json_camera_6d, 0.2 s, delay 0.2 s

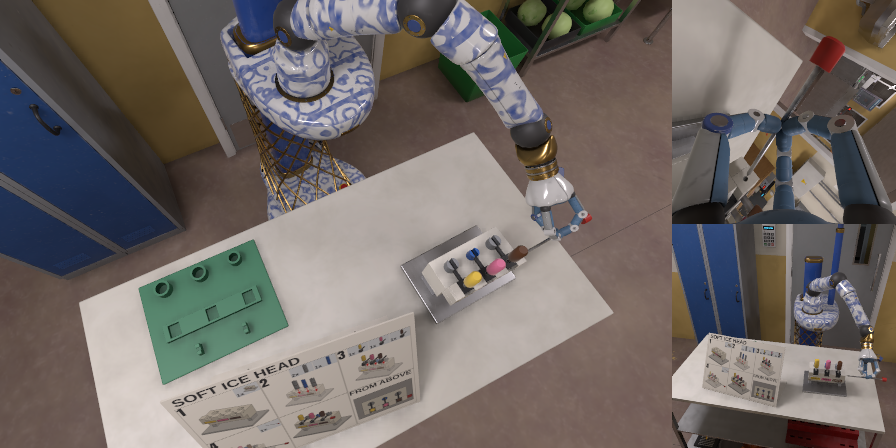R 497 27 816, 40 88 27, 26 17 -95, 1, tips 0 -12 132, 6 3 132, -6 3 132. Base. Camera 886, -2 -40 -92
{"arm": {"position": [0.497, 0.027, 0.816], "rotation": [0.877, -0.453, 0.160, 0.260, 0.169, -0.951], "gripper": 0.001, "thumb": [0.000, -0.012, 0.132], "index": [0.006, 0.003, 0.132], "middle": [-0.006, 0.003, 0.132]}, "base": [0.000, 0.000, 0.000]}

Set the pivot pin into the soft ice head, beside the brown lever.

{"arm": {"position": [0.483, 0.034, 0.813], "rotation": [0.878, -0.452, 0.160, 0.260, 0.168, -0.951], "gripper": 0.000, "thumb": [0.000, -0.005, 0.127], "index": [-0.004, -0.003, 0.124], "middle": [0.004, -0.003, 0.124]}, "base": [0.000, 0.000, 0.000]}
